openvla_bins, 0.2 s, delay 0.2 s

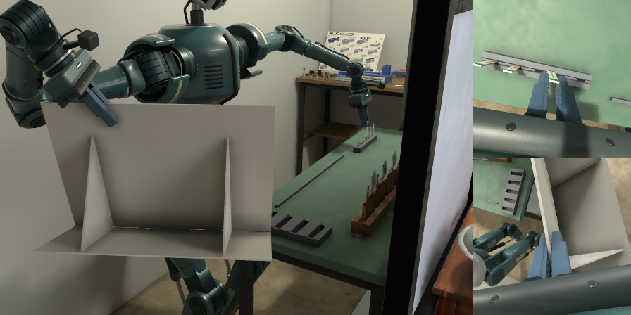R -227 -72 873, 57 69 45, -6 58 -81, 3. L 500 -134 1867, 23 95 20, -55 30 -78, 11. Base. Camera 623, -1 -94 -34

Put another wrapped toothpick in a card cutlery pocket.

128 128 128 128 128 128 0 120 136 93 127 129 128 20 128 128 128
